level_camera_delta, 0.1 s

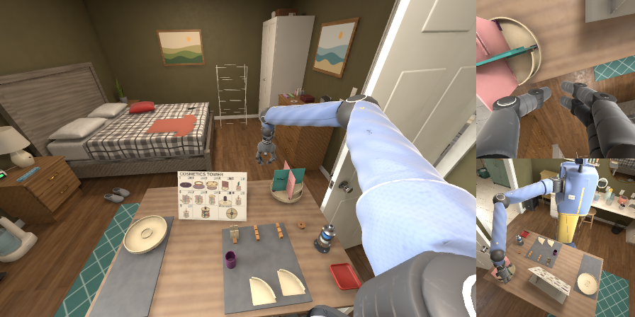R 174 687 951, 4 98 18, -96 -1 27, 15, tips 0 -20 176, 15 18 178, -15 18 178. Head -26 34. Camera 912, -1 57 82, 100 2 0

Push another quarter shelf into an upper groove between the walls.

R478479469510466494499t500500500i500499500m500500500
